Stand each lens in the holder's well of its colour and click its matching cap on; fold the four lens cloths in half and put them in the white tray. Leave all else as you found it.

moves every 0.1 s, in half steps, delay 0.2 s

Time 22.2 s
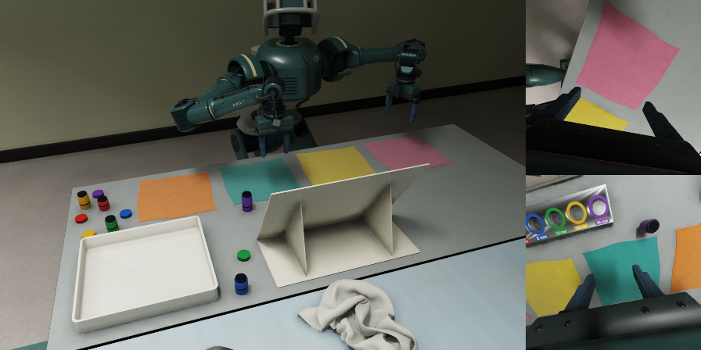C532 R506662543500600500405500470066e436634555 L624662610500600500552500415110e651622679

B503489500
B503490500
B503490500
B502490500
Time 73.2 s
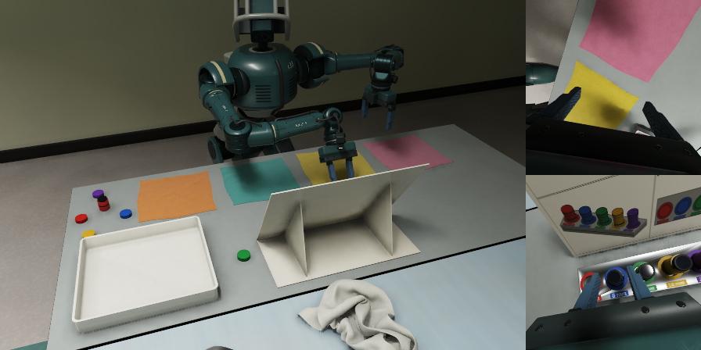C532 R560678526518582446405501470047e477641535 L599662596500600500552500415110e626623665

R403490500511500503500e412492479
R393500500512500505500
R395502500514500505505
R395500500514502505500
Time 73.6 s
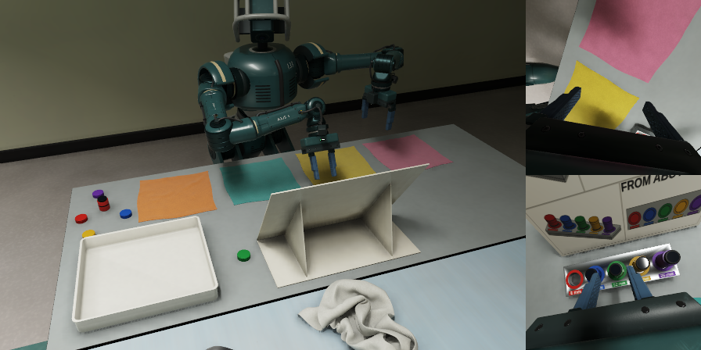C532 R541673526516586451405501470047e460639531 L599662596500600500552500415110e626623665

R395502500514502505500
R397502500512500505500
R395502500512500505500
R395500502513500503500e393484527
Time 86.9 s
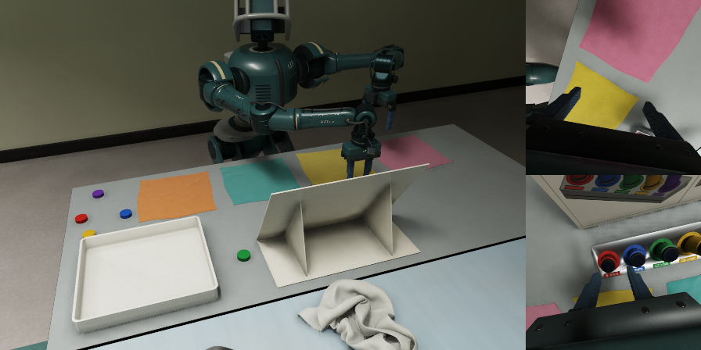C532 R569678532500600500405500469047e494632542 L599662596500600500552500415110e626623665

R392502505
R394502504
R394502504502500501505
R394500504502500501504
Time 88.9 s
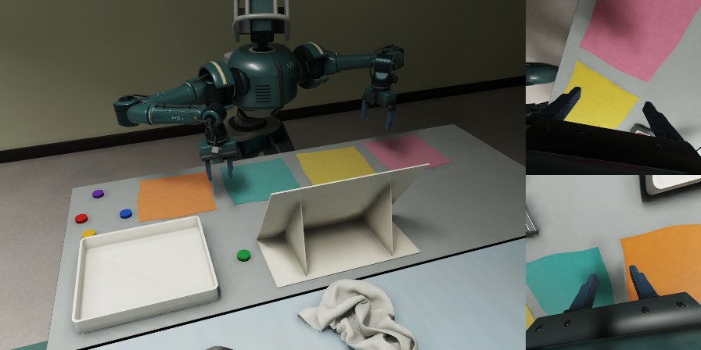C532 R458679535501600500404501471056e387629564 L599662596500600500552500415110e626623665

R396510512500506500497e456478604
R394510513500504500500
R394512513500504500500
R396512512500504502500
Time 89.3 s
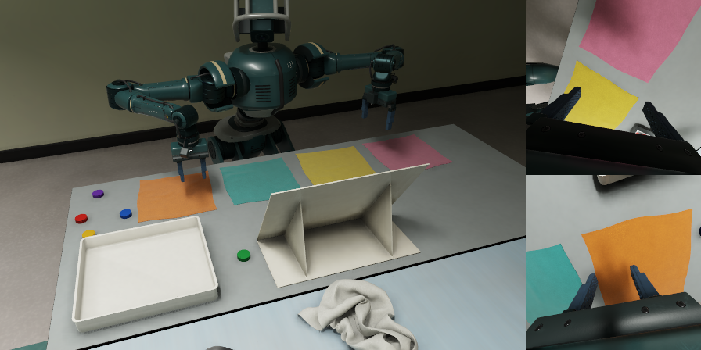C532 R435681537501600500403501474057e377623586 L599662596500600500552500415110e626623665

R398510512500504500500
R398510512500506500500e495492576
R396512514e498498566
R396512512499504502500
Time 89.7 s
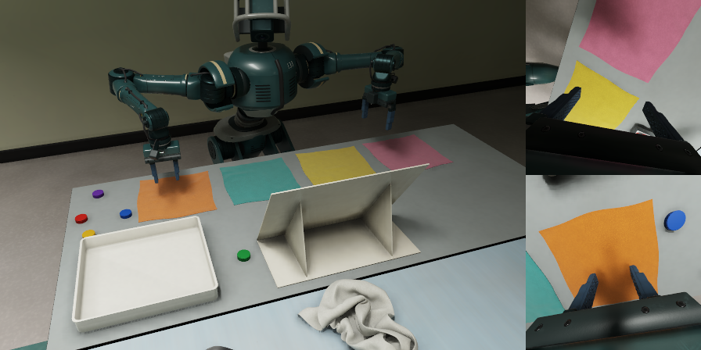C532 R413683539501600500403501477057e375620604 L599662596500600500552500415110e626623665

R396512512500506502500
R398512514
R398512514500504500500
R396512512498504500500e502510524
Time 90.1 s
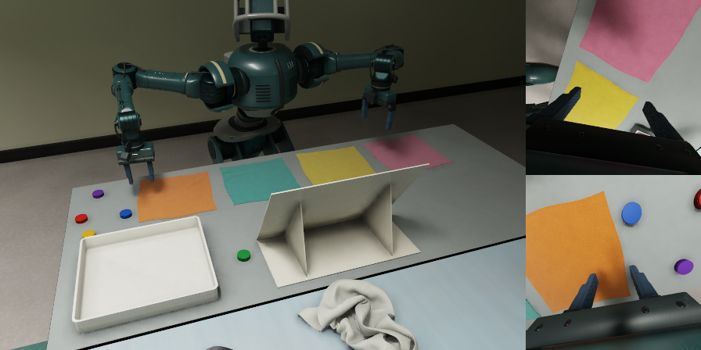C532 R391686541501600500402501481057e375619614 L599662596500600500552500415110e626623665

R400512511498506500500
R402510513
R410508513500504502500
R422508510500504502500
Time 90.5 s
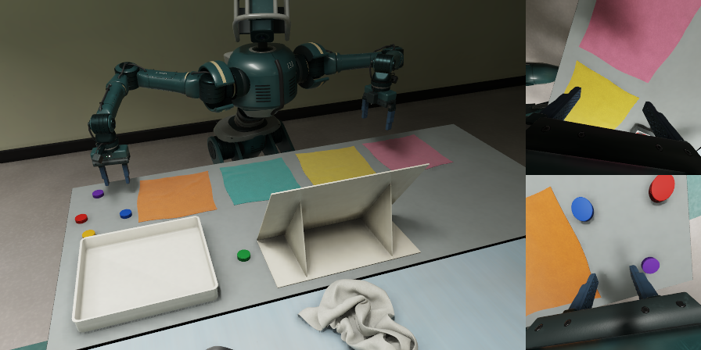C532 R370689543501600499401501484057e375620618 L599662596500600500552500415110e626623665

R440508507
R456506505
R474504503
R490502501
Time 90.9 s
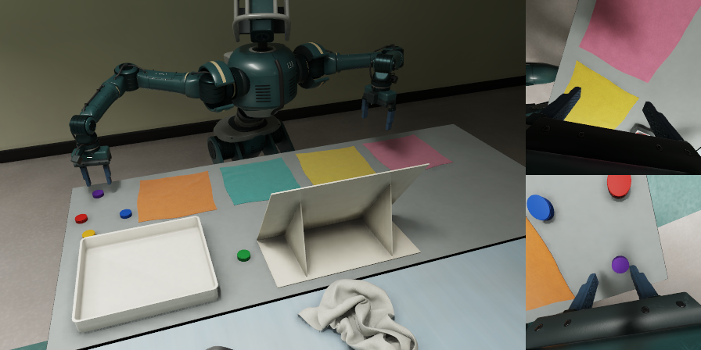C532 R356690545501600500401501485057e375621617 L599662596500600500552500415110e626623665

R498500500500502500500
hold
hold
hold
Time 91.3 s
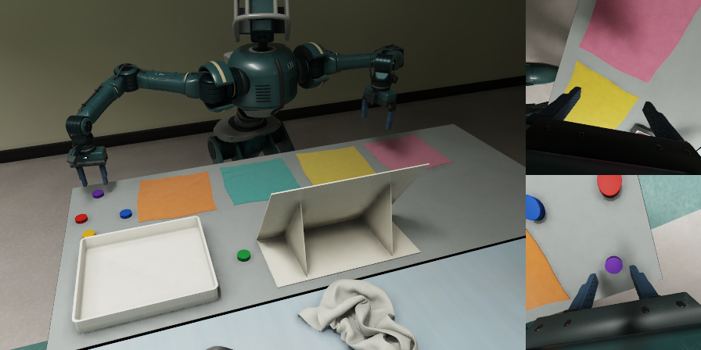C532 R355690545501600500401501486057e375621617 L599662596500600500552500415110e626623665

R500508500500500502503
R500518500500500502497
R500528498
R500532498498500500495
R498532500
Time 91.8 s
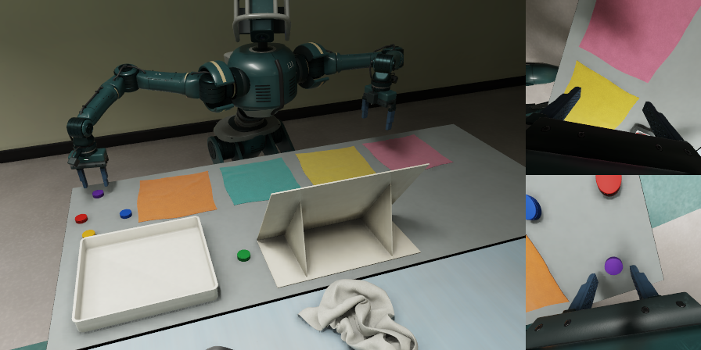C532 R355694545500600500401500486054e375622617 L599662596500600500552500415110e626623665

R498530500
R500524500
R502516500
hold
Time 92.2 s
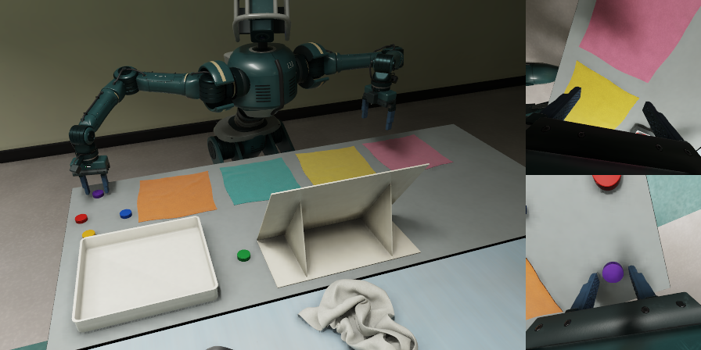C532 R355700545500600499401500486053e375624616 L599662596500600500552500415110e626623665

R500502500500500500503
R500500498500500500503
R500500500500500500497
hold
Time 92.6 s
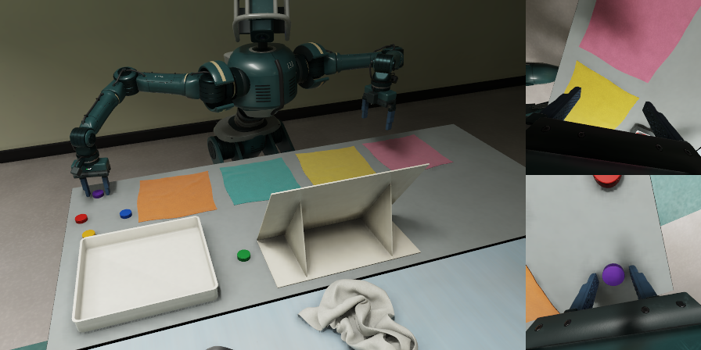C532 R355701545500600499401500486056e374624616 L599662596500600500552500415110e626623665

hold
hold
R500500500500500500460
R500500500500500500460
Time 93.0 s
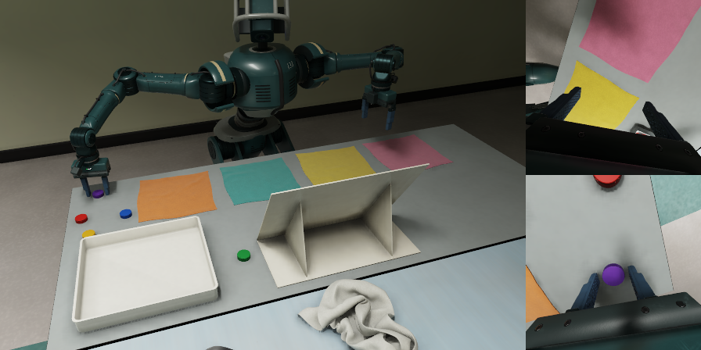C532 R355701545500600499401500486052e374624616 L599662596500600500552500415110e626623665

R500500500500500500460
R500500500500500500464
hold
hold
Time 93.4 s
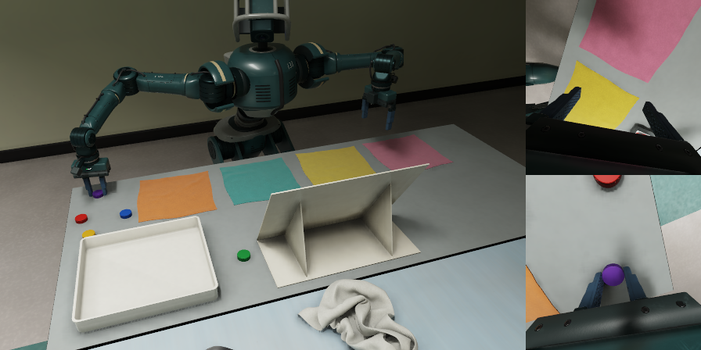C532 R355701545500600499401500486036e374624616 L599662596500600500552500415110e626623665

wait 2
R500486498
R500470498
R504450499e502488510
R512436497e503486512
R537440493e503486512
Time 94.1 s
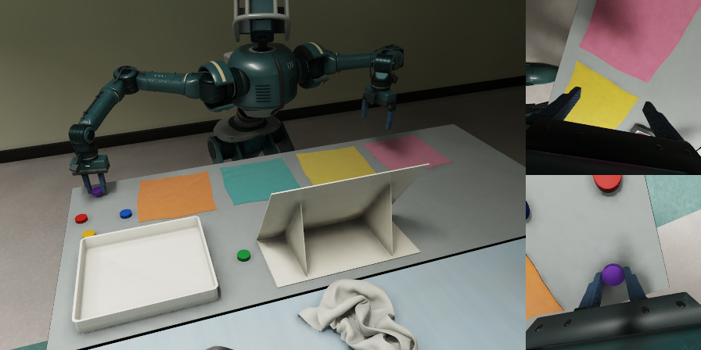C532 R355695544500600499401500486036e375623617 L599662596500600500552500415110e626623665

R569452487
R592470481
R602484478
R604490478
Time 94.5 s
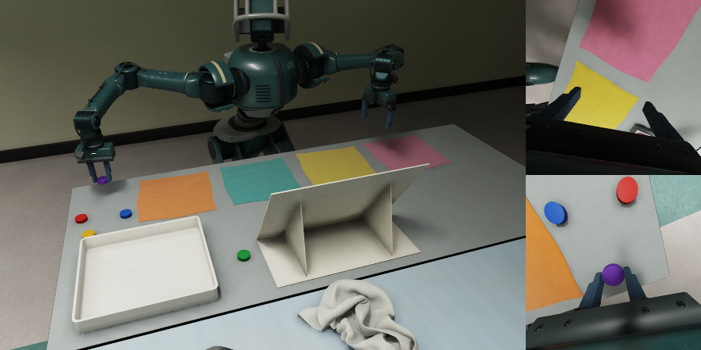C532 R368685542499600499401499486036e375619618 L599662596500600500552500415110e626623664

R602490478
R604490478
R604490478e496506460
R602490478e496510453
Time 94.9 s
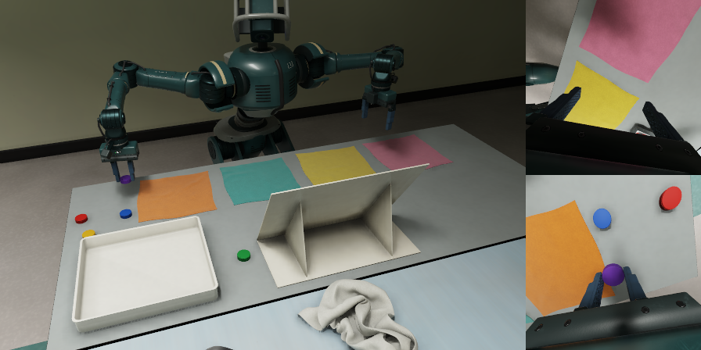C532 R389682538499600499401499486036e375618613 L599662596500600500552500415110e626623665

R602490478e498510445
R604492480e502512434
R602492480
R602492478
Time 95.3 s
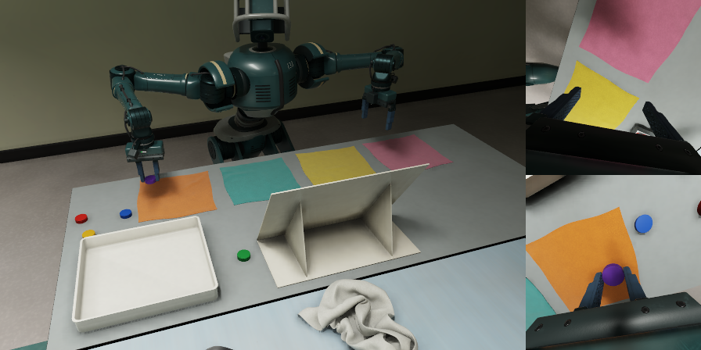C532 R411680534499600499401499486036e375620601 L599662596500600500552500415110e626623665

R602492478
R600494479
R602494478
R602494478500496500500
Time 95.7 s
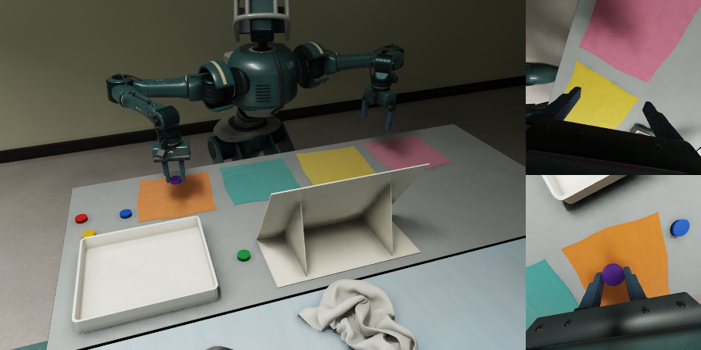C532 R433678530500600499401499486036e378623583 L599662596500600500552500415110e626623665

R604496478500494500500
R602496478500494498500
R599496477500494498500
R601496476500494500500
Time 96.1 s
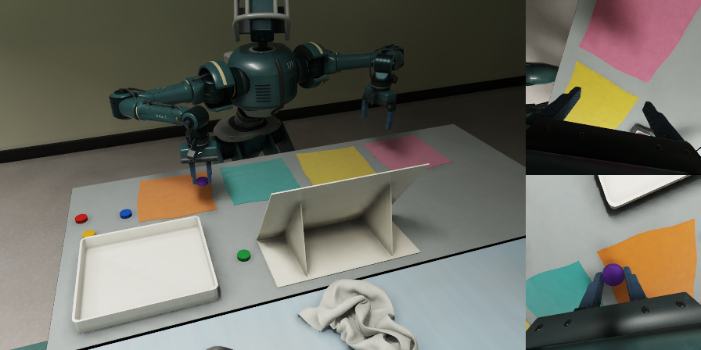C532 R455677526500600499401500483036e388629562 L599662596500600500552500415110e626623665

R604498478500492500500
R604498478500492498500e586514426
R600498479500494498500
R602498478500494500500
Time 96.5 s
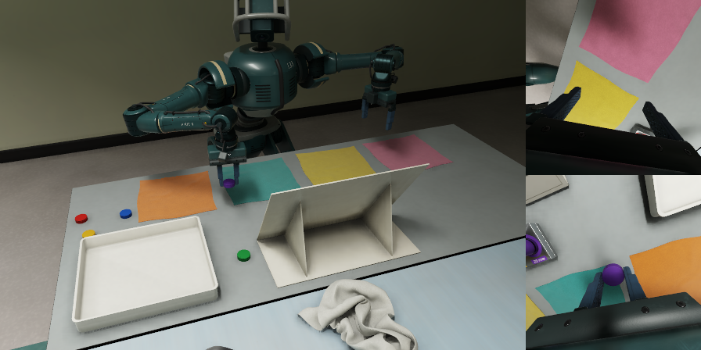C532 R476676522500600500402500478036e405634545 L599662596500600500552500415110e626623665

R604500478500494500500
R601500476498492499500
R599500477498492499500
R590498479
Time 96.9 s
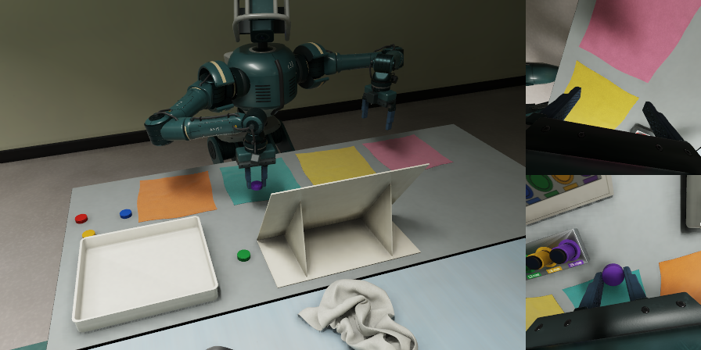C532 R498676518500600500404500474036e425636535 L599662596500600500552500415110e626623664

R580500482500496500500
R561504487500496498500
R547510490500496498500
R525516494
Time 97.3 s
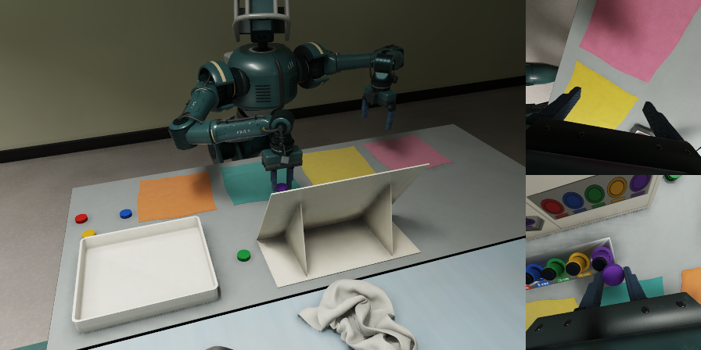C532 R515676514500600500405500470036e443636531 L599662596500600500552500415110e626623665

R510520498
hold
R500504500
hold
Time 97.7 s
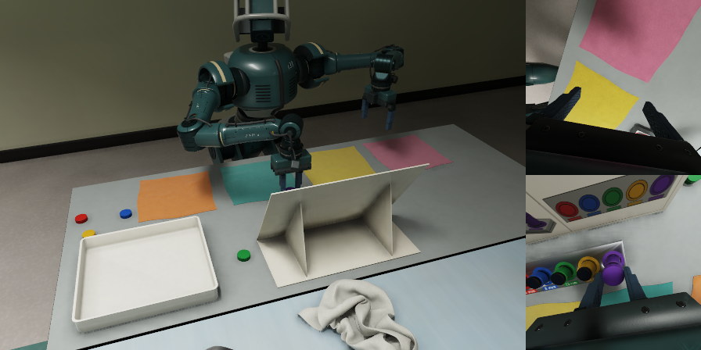C532 R519679514500600499405500469036e445638531 L599662596500600500552500415110e626623665

hold
R498504500
R500508500
R500510500
R500508500
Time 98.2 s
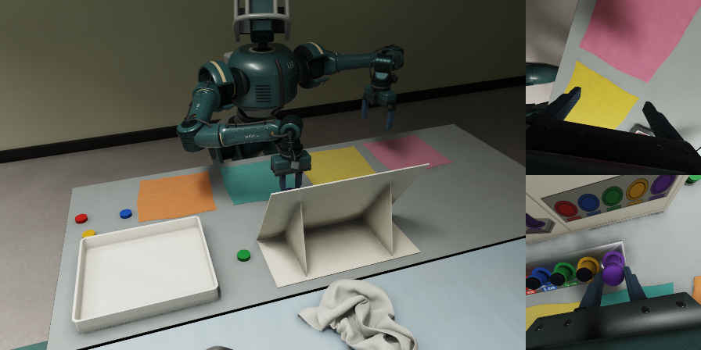C532 R519680514500600499405500469036e445638531 L599662596500600500552500415110e626623665

R500508498
R500508498
hold
hold
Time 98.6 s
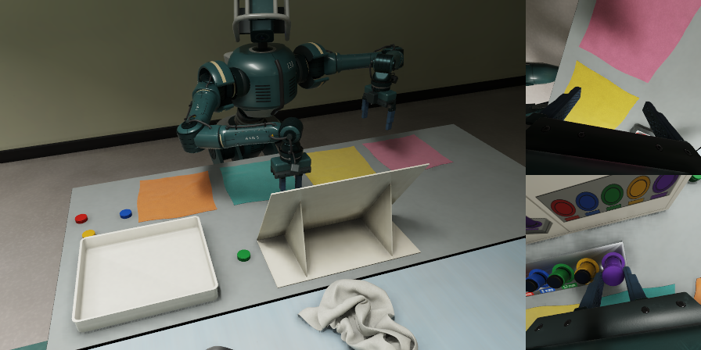C532 R519682514500600500405500469036e445639531 L599662596500600500552500415110e626623665

R500500500
hold
hold
R500502500
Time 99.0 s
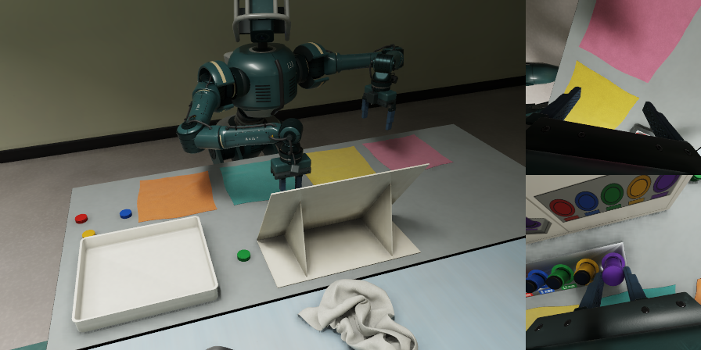C532 R519682514500600499405500469036e445639531 L599662596500600500552500415110e626623665

R500506500
R500506500
R500506500
hold
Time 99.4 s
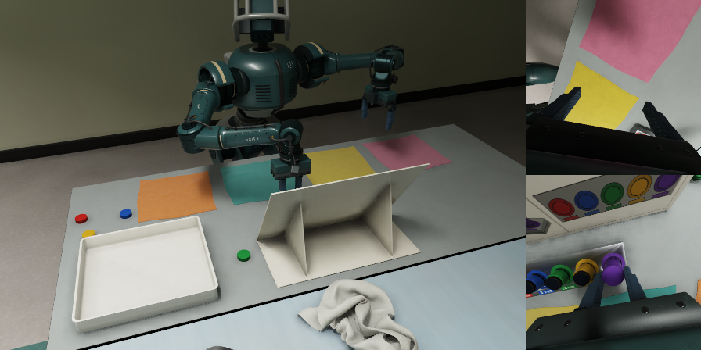C532 R519682514501600499405500469036e445639531 L599662596500600500552500415110e626623665

hold
R500508500
R500512500
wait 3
R500514500
R500516500
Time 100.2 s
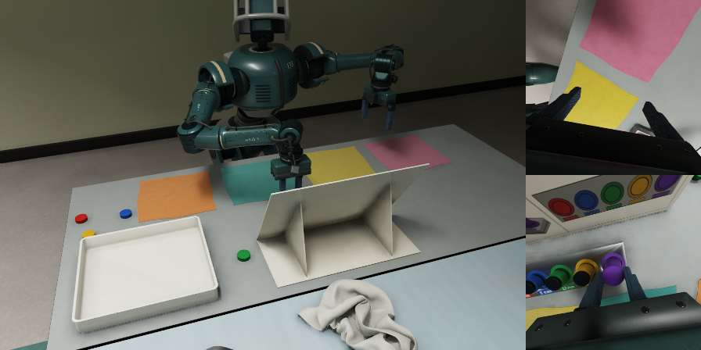C532 R519683514501600499405500469036e445640531 L599662596500600500552500415110e626623665

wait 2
R500512500500500502500
R500508500
R500504500
R500500500
R500496500
R500494500
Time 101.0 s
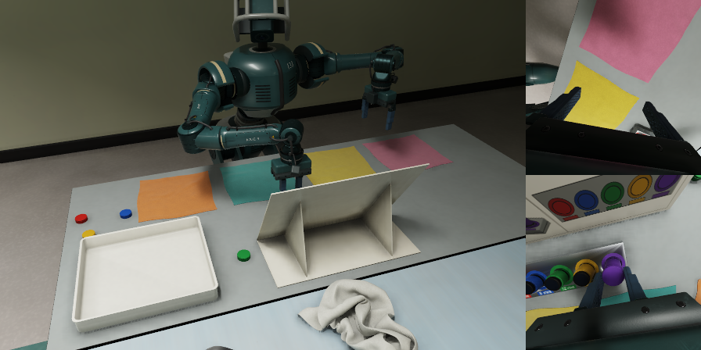C532 R519683514500600499405500469036e446640531 L599662596500600500552500415110e626623665

R500494500
hold
hold
hold
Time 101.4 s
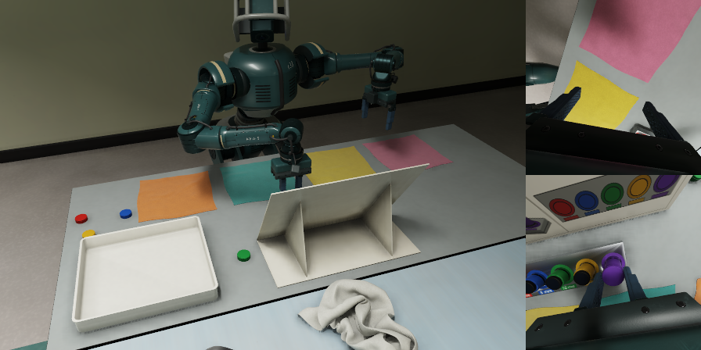C532 R519682514500600499405500469036e446639531 L599662596500600500552500415110e626623665

hold
R500502500
R500504500
R500508500
R500506500
R500504500
hold
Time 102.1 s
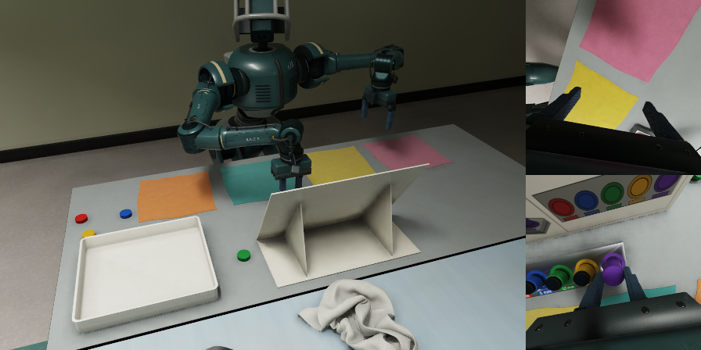C532 R519683514500600499405500469036e446640531 L599662596500600500552500415110e626623665

hold
R500504500500500500514
R500502500500500500510
hold
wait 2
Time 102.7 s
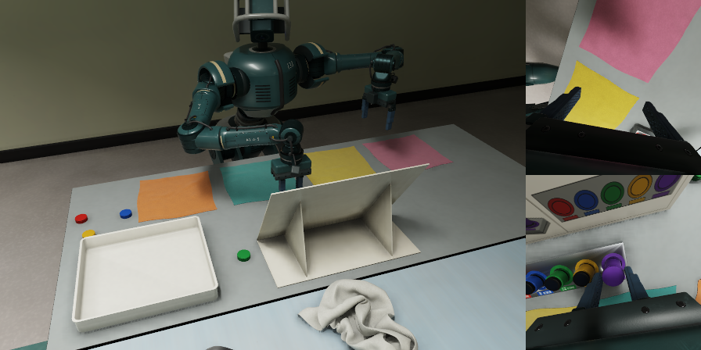C532 R519683514500600499405500469046e446640531 L599662596500600500552500415110e626623665

R500486500e500486498
R498472500
R485458500
R467458500500500500505
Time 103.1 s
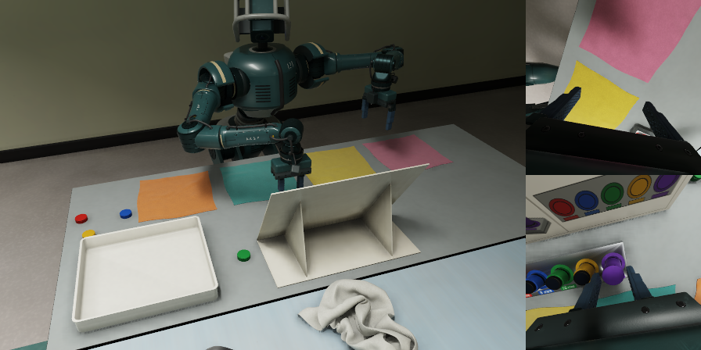C532 R519680514500600499405500469046e445638530 L599662596500600500552500415110e626623665

R438472499
R411492500
R399504499
R399504499
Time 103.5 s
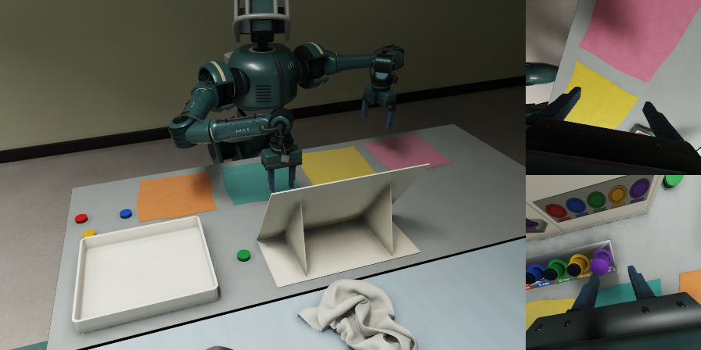C532 R507675513500600499405500469051e434636532 L599662596500600500552500415110e626623665

R401504499
R401502500502498500504
R401502500
R401502500500500502503
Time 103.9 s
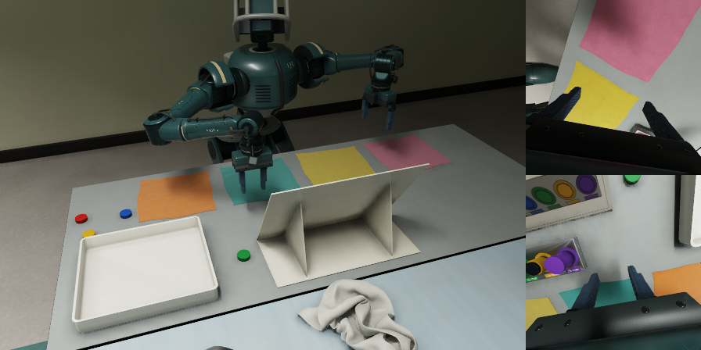C532 R485675513500600499405500469051e415635539 L599662596500600500552500415110e626623665

R401502499
R401504499500500500504
R400506497
R398506495
